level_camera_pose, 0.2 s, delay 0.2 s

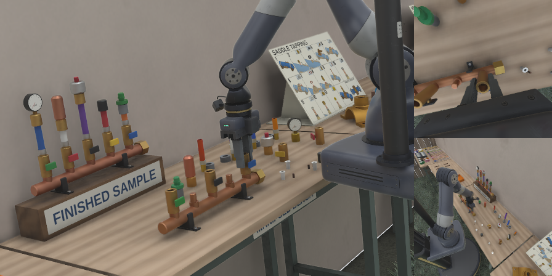R 34 478 1649, 0 100 0, 60 0 80, 26. Base. Camera 562, -3 24 97, 99 13 0
R508619662500600500560500580026 B500500500

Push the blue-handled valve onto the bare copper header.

R509623662500600500560500580000
